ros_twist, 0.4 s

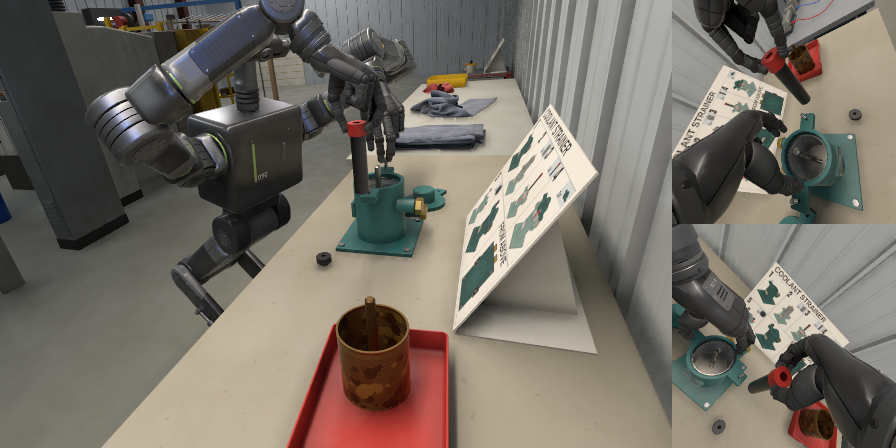R 511 -159 288, -1 0 -100, 87 49 0, 25, tips 16 25 124, 24 64 126, 6 65 125, -10 43 56, -22 42 51. L 475 -36 203, 0 0 -100, -76 65 0, 76, tips 15 -1 124, 24 -92 125, 7 -93 125, -10 -40 66, -21 -39 59. Base. Camera 907 -746 436, -56 70 -43, 81 58 -10

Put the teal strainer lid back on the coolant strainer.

right_twist: {linear: {x: -0.056, y: 0.199, z: 0.066}, angular: {x: -0.01, y: 0.00, z: 0.07}}
right_gripper: {position: 0.010}
right_thumb: {thumb_x: 0.000, thumb_y: 0.000, thumb_z: 0.000}
right_index: {index_x: 0.000, index_y: 0.000, index_z: 0.000}
right_middle: {middle_x: 0.000, middle_y: 0.000, middle_z: 0.000}
right_ring: {ring_x: 0.000, ring_y: 0.000, ring_z: 0.000}
right_little: {little_x: 0.000, little_y: 0.000, little_z: 0.000}
left_twist: {linear: {x: 0.006, y: 0.194, z: 0.040}, angular: {x: 0.00, y: 0.00, z: 0.06}}
left_gripper: {position: 0.076}
left_thumb: {thumb_x: 0.000, thumb_y: 0.000, thumb_z: 0.000}
left_index: {index_x: 0.000, index_y: 0.000, index_z: 0.000}
left_middle: {middle_x: 0.000, middle_y: 0.000, middle_z: 0.000}
left_ring: {ring_x: 0.000, ring_y: 0.000, ring_z: 0.000}
left_little: {little_x: 0.000, little_y: 0.000, little_z: 0.000}
cmd_vel: {linear: {x: 0.000, y: 0.000}, angular: {z: 0.000}}
